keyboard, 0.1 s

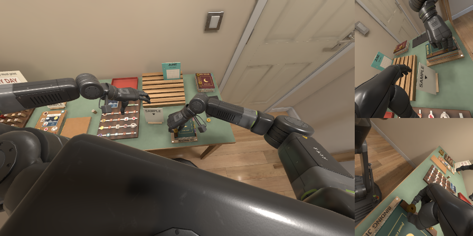R -6 592 241, 1 100 1, -97 1 -25, 8, tips 15 32 124, 16 65 125, 7 45 63, -10 42 56, -22 41 51. L -207 507 329, 0 100 0, -87 0 -50, 96, tips 15 23 117, 21 -117 118, 4 -118 119, -13 -118 115, -28 -115 94. Base. Head 17 62. Camera 669, 0 88 47, 100 0 0

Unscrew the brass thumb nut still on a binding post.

R> a1 q12 x8
